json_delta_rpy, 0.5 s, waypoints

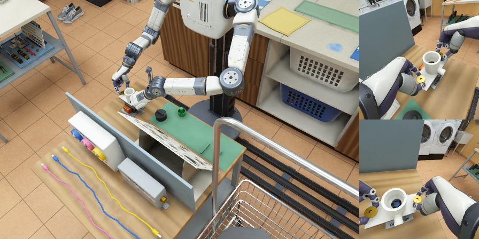R 561 -174 82, 26 35 -90, 81 -59 1, 10, tips 15 29 124, 16 63 125, 7 45 63, -10 43 56, -22 42 51. L 562 -49 83, -23 -35 -91, -85 53 1, 9, tips 15 -30 124, 15 -64 125, 7 -45 63, -10 -41 57, -22 -41 51. Base. Camera 1074 786 1146, -41 -45 -79, -65 75 -8

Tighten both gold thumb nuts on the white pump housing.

{"right": {"position": {"x": -1.0, "y": 0.9, "z": 0.0}, "rotation": {"roll": 0.1, "pitch": 0.2, "yaw": -29.8}, "grip": 0.00, "thumb": {"thumb_x": 1.5, "thumb_y": 8.9, "thumb_z": -2.2}, "index": {"index_x": 1.0, "index_y": -8.9, "index_z": -2.0}, "middle": {"middle_x": 0.0, "middle_y": 0.0, "middle_z": -1.0}, "ring": {"ring_x": -0.3, "ring_y": 0.2, "ring_z": -0.3}, "little": {"little_x": 0.6, "little_y": -0.8, "little_z": 0.6}}, "left": {"position": {"x": 1.0, "y": -1.8, "z": 1.1}, "rotation": {"roll": -0.7, "pitch": -0.4, "yaw": -29.9}, "grip": 0.00, "thumb": {"thumb_x": 0.6, "thumb_y": -13.1, "thumb_z": -3.8}, "index": {"index_x": 2.0, "index_y": 13.3, "index_z": -3.9}, "middle": {"middle_x": 0.0, "middle_y": 0.4, "middle_z": 0.2}, "ring": {"ring_x": -0.1, "ring_y": -1.1, "ring_z": -0.6}, "little": {"little_x": 0.8, "little_y": 0.8, "little_z": 0.5}}}
